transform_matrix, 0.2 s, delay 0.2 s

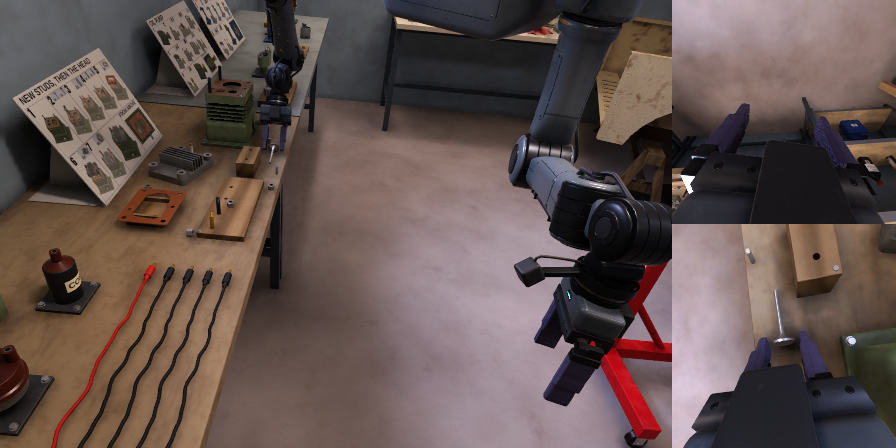R -4 -556 19, 43 38 -82, 67 -74 0, 43. L 361 441 193, 13 -4 -99, 87 48 9, 94. Base. Camera 880 488 673, -63 -54 -57, -69 72 8
right matrix: 0.610 0.668 0.426 -0.004 0.549 -0.744 0.381 -0.556 0.571 0.001 -0.821 0.019; gripper: 0.043
left matrix: -0.471 0.873 0.125 0.361 0.877 0.479 -0.038 0.441 -0.093 0.092 -0.991 0.193; gripper: 0.094
base: 0.000 0.000 0.000

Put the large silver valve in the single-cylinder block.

right matrix: 0.610 0.668 0.426 -0.004 0.549 -0.744 0.382 -0.556 0.572 0.001 -0.820 0.019; gripper: 0.000
